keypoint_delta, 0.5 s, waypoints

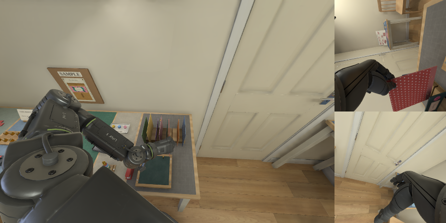R 527 197 -2, 0 100 0, 54 0 84, 81, tips 13 -10 103, 18 89 104, 3 90 105, -11 90 102, -24 88 86. L 8 549 324, 19 55 81, -98 12 15, 0, tips 13 -35 103, 20 -43 105, 5 -43 105, -8 -34 51, -17 -33 46. Base. Head 33 46. Camera 740, 0 72 69, 100 0 0

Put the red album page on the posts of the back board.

R500500500499500501499499501 L444537418535440523531455513t507462472i492523487m498520486r500500497l500500498 B500500500
